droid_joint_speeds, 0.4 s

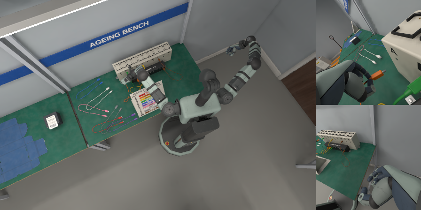R joints 140 49 -14 64 -35 -80 7, 446 -432 1147, -53 60 -60, 82 18 -54, 10, tips 14 23 91, 14 55 91, 6 37 62, -8 34 56. L joints 107 24 10 74 53 -8 69, 516 487 924, 20 6 -98, 29 -96 0, 0, tips 14 -31 90, 16 -44 91, 6 -37 53, -8 -36 47. Torso joints 827. Base. Camera -252 402 2523, 28 -10 -95, -25 -97 2

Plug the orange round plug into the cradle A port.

[0.01, 0.00, -0.01, 0.01, 0.00, 0.00, 0.00, 0.88, 0.000, 0.000, 0.000, 0.000, 0.000, 0.000, 0.000, 0.000, 0.000, 0.000, 0.000, 0.000, -0.18, -0.10, -0.02, -0.40, 0.03, -0.22, -0.07, 1.00, 0.000, 0.000, 0.000, 0.000, 0.000, 0.000, 0.000, 0.000, 0.000, 0.000, 0.000, 0.000, 0.000, 0.000, 0.000, 0.000]
